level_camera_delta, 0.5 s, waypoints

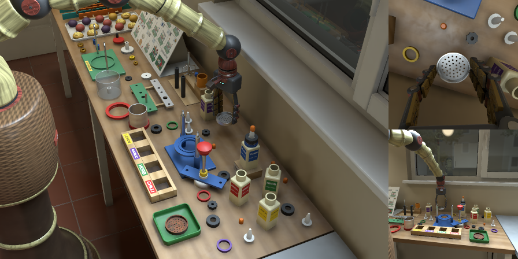R 130 1052 1350, 3 100 0, -70 2 71, 68. Base. Camera 2001, 1 64 77, 100 -1 0

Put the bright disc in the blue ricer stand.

R450489449501568501492 B500500500
